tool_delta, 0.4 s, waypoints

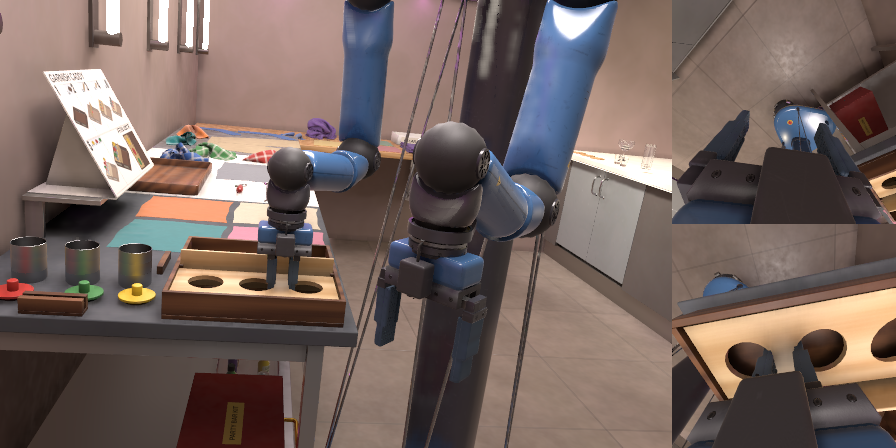R -60 399 991, 1 100 0, -99 1 -11, 26. L 129 302 607, 0 100 0, -74 0 67, 94. Base. Camera 1286, 3 26 97, 99 -10 0

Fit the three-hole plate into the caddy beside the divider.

R499500500500500500548 L500500500 B500500500
